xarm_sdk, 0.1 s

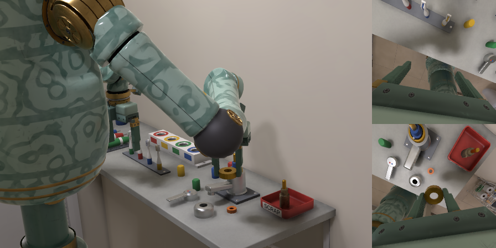R 384 -213 130, 0 0 -100, 54 -84 0, 43. L 358 171 128, 0 0 -100, 0 -100 0, 110. Base. Camera -538 -1107 669, 63 71 -31, 73 -68 -7
right.set_servo_cartesian([383.9, -213.4, 129.6, 180.0, -0.3, 32.5])
right.set_gripper_position(331)
left.set_servo_cartesian([357.9, 171.0, 127.9, -179.8, 0.3, 0.1])
left.set_gripper_position(850)
base.move(0.0, 0.0, 0.0)

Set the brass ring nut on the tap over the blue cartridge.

right.set_servo_cartesian([402.1, -200.4, 137.0, 179.6, -0.6, 59.0])
right.set_gripper_position(255)
left.set_servo_cartesian([357.5, 170.9, 127.8, -179.8, 0.3, 0.1])
